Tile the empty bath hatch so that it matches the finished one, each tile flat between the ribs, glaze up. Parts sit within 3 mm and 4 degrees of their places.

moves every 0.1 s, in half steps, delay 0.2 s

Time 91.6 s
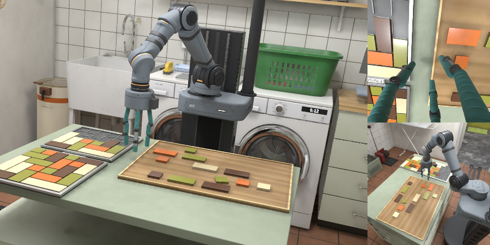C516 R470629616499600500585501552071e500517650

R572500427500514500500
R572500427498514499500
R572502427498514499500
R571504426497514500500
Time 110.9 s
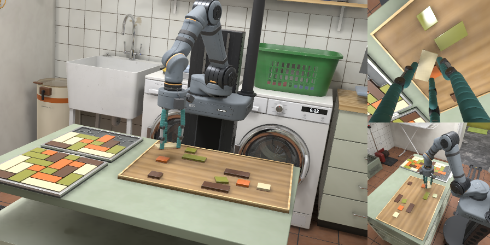C516 R493628626499600499600501498058e518510657

R438500543500462500500
R440500542500462500500
R437502542502462501500
R437504542502462501500
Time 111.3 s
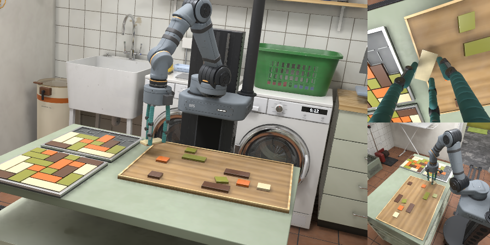C516 R481628634500600499597501524058e511510660

R437506542500462500500
R440508542500462500500
R450512535502470501500
R463516524500478503500
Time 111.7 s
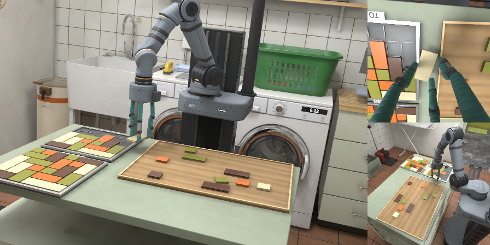C516 R466629645500600499584500554058e497511665

R476516514500486503500
R487516510502492501500
R495510503500496500500
hold
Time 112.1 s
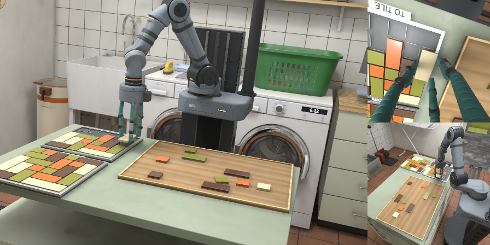C516 R459632649499600500575501566058e492512666

hold
R500508500
R501516498
R501516498
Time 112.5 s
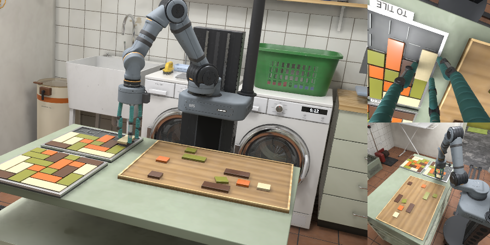C516 R458633650499600500574501567058e490513665

R500510500500498500510
R500506500
hold
hold
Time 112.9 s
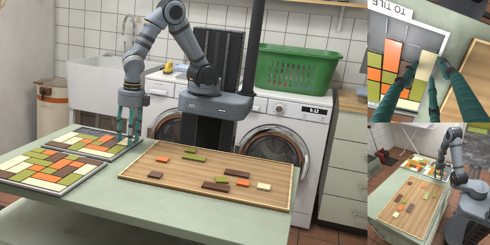C516 R458636650499600500574501567058e488514664

R500498500
R504486498500502500500
R511476496
R530474491500506500500
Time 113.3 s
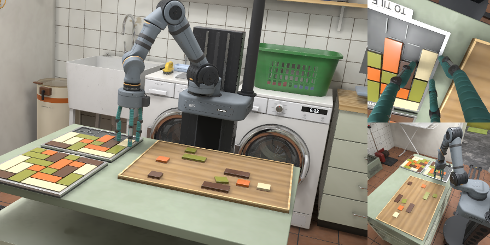C516 R458636650499600500574501567069e489514665

R549476483500510500503
R570482476500516500500
R585488472500518500500
R590494469500518500500
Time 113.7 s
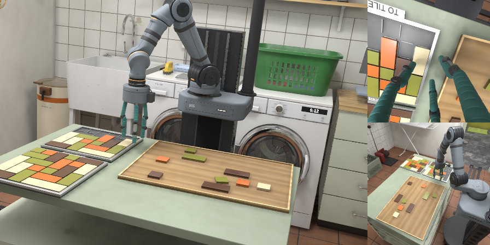C516 R464631647499600499577501564069e496511665

R590496469501520498500
R590498469501520498500
R589500468498520499500
R591502467498520499500
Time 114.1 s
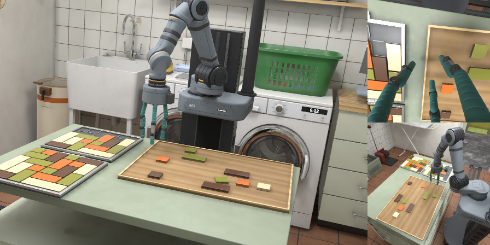C516 R483629641499600500585501552071e511508663

R590502469501518498500
R590504469501518498500e563506488
R587508469498520499500
R574508477498516499500
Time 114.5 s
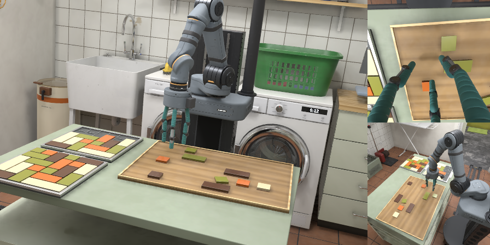C516 R503630634499600500592501539072e525508660

R555510482498512499500
R533512487
R519510492500504500500
R508506496
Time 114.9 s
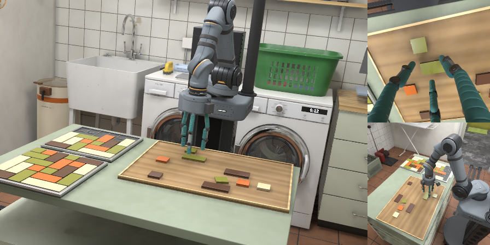C516 R520632628499600499597501526071e536509657

hold
hold
R499500502
R500502500
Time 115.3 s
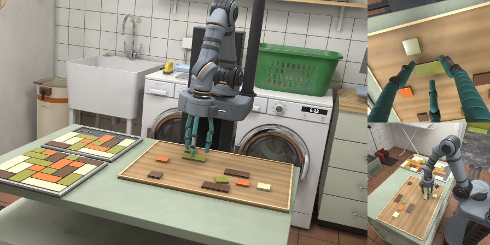C516 R522633627499600500597501525071e537510656

R500510500
R501516498
R501516498
R500512500498500499460
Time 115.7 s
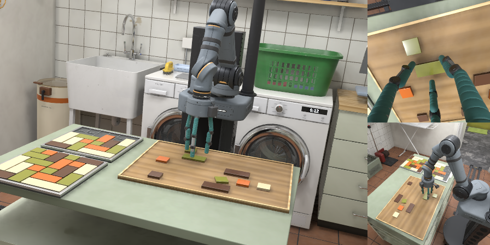C516 R522634627499600499597501525071e536511655

R500508500498500499460
R499504502500500500460
R500500500500500500460
R500500500500500500460
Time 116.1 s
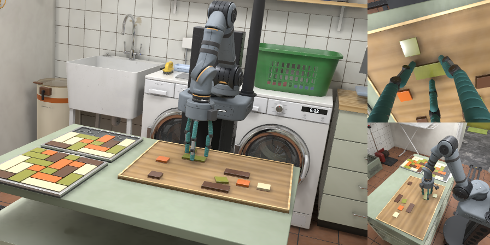C516 R522637627499600499597501525067e535512654

R500500500500500500490
R500498500500500500490
R496484502500500500490
R489470504
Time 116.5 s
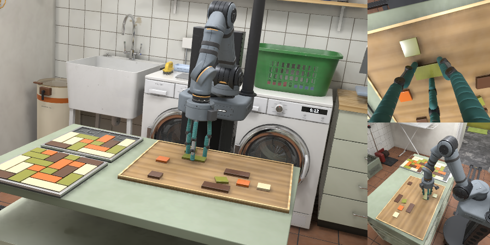C516 R522637627499600499597501525059e535512654

R469466514
R447470522
R425480531
R408486537
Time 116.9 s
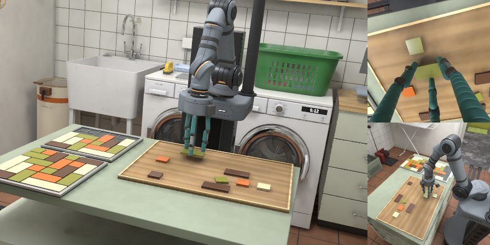C516 R519632628499600499597501525058e535509658

R402492541500502500500
R402494541
R402498541502502501500
R402500541
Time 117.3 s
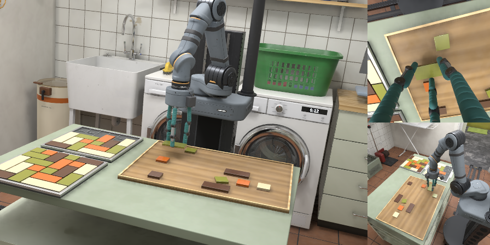C516 R500628636500600499597500525058e524507663

R402500541
R401500542
R402500541
R402500541500502503500
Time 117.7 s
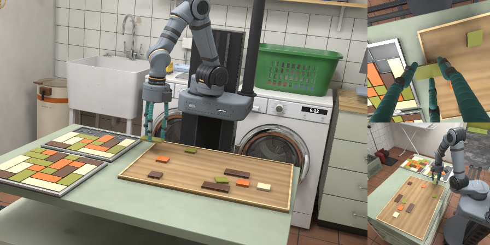C516 R478628645500600499597500524058e509508666

R402500541
R402498541500502500500
R402498541e434522520
R402502541
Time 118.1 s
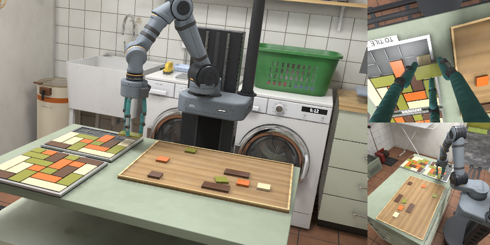C516 R457628654500600500597501523058e494510669

R402502541500502503500
R402504541
R402508541
R405510540
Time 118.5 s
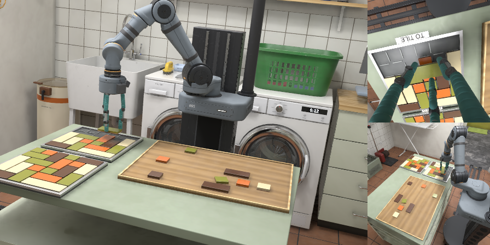C516 R435628663500600500598500522058e478515674

R421512532499502502500
R442514523
R463516515
R479516507
